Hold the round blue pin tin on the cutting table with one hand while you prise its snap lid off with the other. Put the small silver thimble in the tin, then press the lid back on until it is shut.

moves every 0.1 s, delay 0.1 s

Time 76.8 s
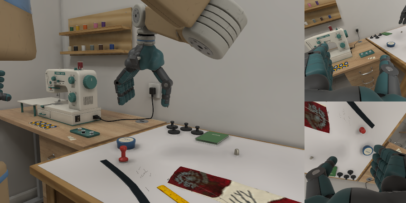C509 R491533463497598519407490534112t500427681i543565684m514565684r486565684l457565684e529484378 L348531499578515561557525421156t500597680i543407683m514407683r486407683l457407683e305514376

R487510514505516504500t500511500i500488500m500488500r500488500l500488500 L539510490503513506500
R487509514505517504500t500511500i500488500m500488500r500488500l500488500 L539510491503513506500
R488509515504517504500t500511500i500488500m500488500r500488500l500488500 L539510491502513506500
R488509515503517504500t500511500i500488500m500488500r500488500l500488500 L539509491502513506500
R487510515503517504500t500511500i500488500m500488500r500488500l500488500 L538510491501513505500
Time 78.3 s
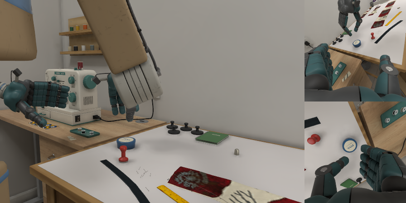C509 R473549488502595532471470591036t500466680i543527683m514527683r486527683l457527683e490513390 L402547487594535502489536407156t500597680i543407683m514407683r486407683l457407683e336510403

R498499501t500507498i500497499m500497499r500497499l500497499
Rt500502500i500501500m500501500r500501500l500501500
hold
Rt500499501
hold
R499498499
R499497498 L498498498
L498497498
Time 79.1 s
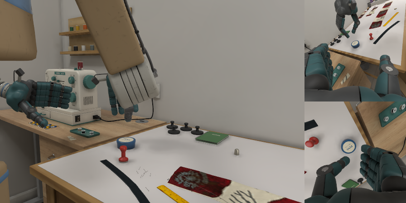C509 R473550489503595531474470592034t500469680i543528683m514528683r486528683l457528683e488513391 L404547486593536500487535407156t500597680i543407683m514407683r486407683l457407683e338508405

R499497498
hold
hold
R499499499 L500499499
R499504499e498506504 L500504499e500503505
R499513499e498514504 L499512498e500512505
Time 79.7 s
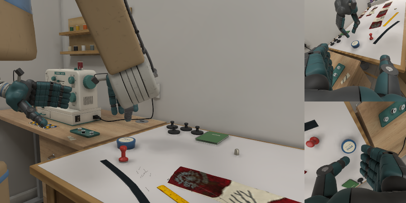C509 R472549489503595531473470592034t500468680i543528683m514528683r486528683l457528683e488513391 L403547486593536500487535407156t500597680i543407683m514407683r486407683l457407683e337508405

R499520499e498520503 L499520498e499518505
R499522499e498521503 L499522499e499518505
R499520499e498521503 L499520499e500518505
R500514498e500519504 L499514498e500518504
R500505499e500511505 L499506498e500510504
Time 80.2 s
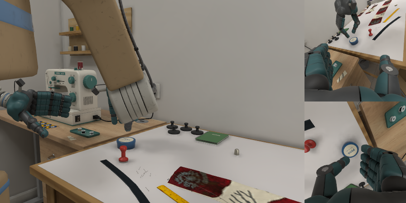C509 R472560489503595531474471592034t500468680i543528683m514528683r486528683l457528683e487523391 L403558486593536500487535407156t500597680i543407683m514407683r486407683l457407683e337518405

R499499499
hold
hold
hold
R499502500495500500500
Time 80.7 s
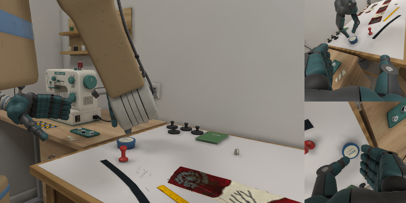C509 R472562489503595531473470592034t500468680i543528683m514528683r486528683l457528683e488526391 L403560486593536500487535407156t500597680i543407683m514407683r486407683l457407683e337521405

R499505500490501501500
R499506501486501501500
R499506501485500501500
R498506500486500501500
R499506499489500501500
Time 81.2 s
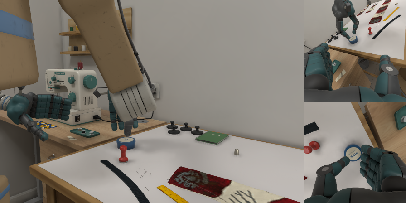C509 R472566489501599511474490596034t500468680i543528683m514528683r486528683l457528683e486522405 L403560487593536500487535407156t500597680i543407683m514407683r486407683l457407683e337521405

R499510499493500501500
R500514499497500500500
R499512499
R499508499
R499507499
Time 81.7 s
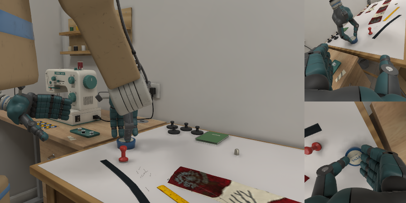C509 R472572489500600501474499597034t500468680i543528683m514528683r486528683l457528683e484521408 L403560486593536500487535407156t500597680i543407683m514407683r486407683l457407683e337521405

R499510499500501500500
R500513498
R500515498
R500515498
hold
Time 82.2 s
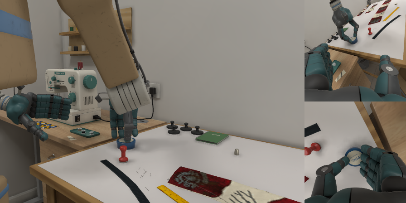C509 R472572489500600501474499597034t500468680i543527683m514527683r486527683l457528683e483520409 L403560486593536500487535407156t500597680i543407683m514407683r486407683l457407683e337521405

Rt500503499i500500501m500500501r500500501l500500501
Rt500506499i500499500m500499500r500499500l500499500
R500509497
R500503496t500507499
R500498497
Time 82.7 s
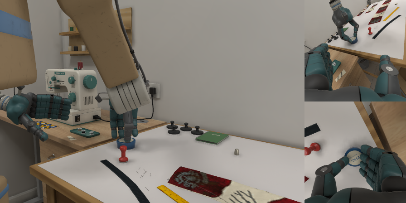C509 R472573490500600501474500597034t500467680i543527683m514527683r486527683l457527683e483520409 L403560486593536500487535407156t500597680i543407683m514407683r486407683l457407683e337521406

R500494497
R499493497
R499494497t500497502i500502501m500502501r500502501l500502501 L499497497
hold
Rt500496501
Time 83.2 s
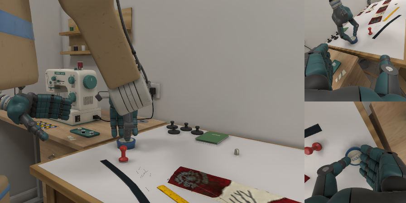C509 R472571489500600501475499597030t500471680i543527683m514527683r486527683l457527683e484521408 L403560486593536500486535407156t500597680i543407683m514407683r486407683l457407683e337521405

Rt500496500i500503500m500503500r500503500l500503500
R499498499501499500500t500491500i500508500m500508500r500508500l500508500
R499499498502499500500t500486500i500513500m500513500r500513500l500513500
Rt500483500i500516500m500516500r500516500l500516500
Rt500481500i500518500m500518500r500518500l500518500
Rt500482500i500516500m500516500r500516500l500516500
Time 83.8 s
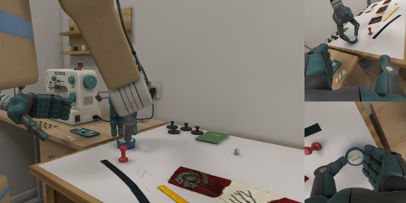C509 R472571489500600503474497597055t500459680i543540684m514540684r486540684l457540684e484521406 L403560486593536500487535407156t500597680i543407683m514407683r486407683l457407683e337521405

hold
Rt500491500
hold
hold
hold
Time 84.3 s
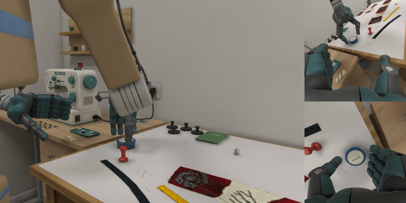C509 R472571489500600503474498597088t500442681i543555684m514555684r486555684l457555684e484521407 L403560486593536500487535407156t500597680i543407683m514407683r486407683l457407683e337521405

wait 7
R499499498
R499503498
R500509499
R500513499
R500514499
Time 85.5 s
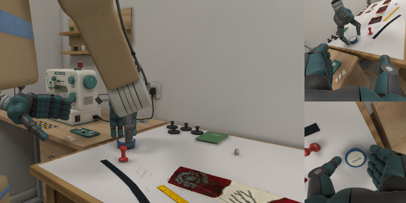C509 R472575489500600502474498597089t500441681i543556684m514556684r486556684l457556684e484522406 L403560486593536500487535407156t500597680i543407683m514407683r486407683l457407683e337521405

R500512498
R499509499
R499504498
hold
hold
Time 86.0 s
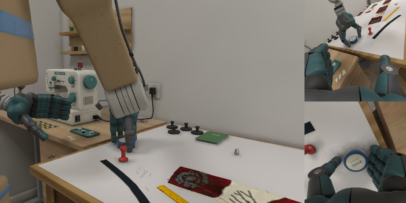C509 R472579489500600502474498597089t500441680i543556684m514556684r486556684l457556684e482522406 L403560486593536500487535407156t500597680i543407683m514407683r486407683l457407683e337521405

hold
R499499499501501501500t500505500i500495500m500495500r500495500l500495500
R499498499
R499497499
Rt500505500i500495500m500495500r500495500l500495500
Rt500505500i500495500m500495500r500495500l500495500
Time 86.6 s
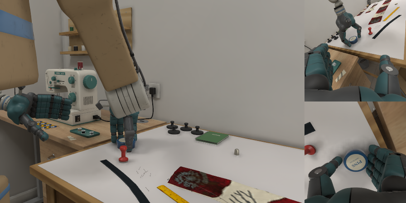C509 R472579489499600502475498597082t500444680i543551684m514551684r486551684l457551684e483522406 L403560486593536500487535407156t500597680i543407683m514407683r486407683l457407683e337521405

Rt500505500i500495500m500495500r500495500l500495500
Rt500505500i500495500m500495500r500495500l500495500
Rt500505500i500495500m500495500r500495500l500495500
Rt500500499i500495500m500500499r500495500l500495500
Ri500494500m500501500r500500499l500494500
hold
